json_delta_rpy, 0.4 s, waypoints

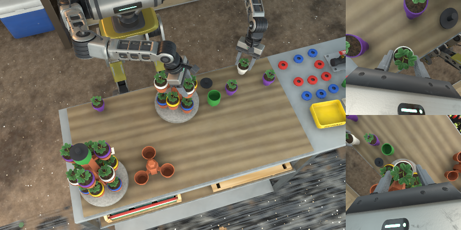R 490 137 234, 17 30 -94, 87 -50 0, 66. L 361 451 65, 24 -24 -94, -71 -70 0, 53. Base. Camera 1114 -66 1325, -43 10 -90, 27 96 -3

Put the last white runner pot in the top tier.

{"right": {"position": {"x": 6.9, "y": -12.4, "z": 50.0}}, "left": {"position": {"x": 4.1, "y": -22.0, "z": 50.0}, "rotation": {"roll": 0.0, "pitch": -0.1, "yaw": 0.1}, "grip": 0.44}}
